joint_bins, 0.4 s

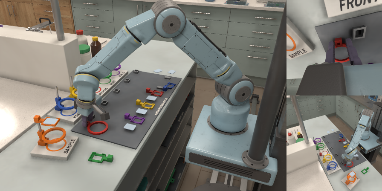R joints -41 39 -9 93 -12 46 22, 546 317 928, 18 1 -98, 0 -100 -1, 27. Torso joints 504. Camera 20 972 1529, 34 -79 -51, -92 -39 -2

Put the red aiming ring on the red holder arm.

129 128 128 129 128 127 128 0 128
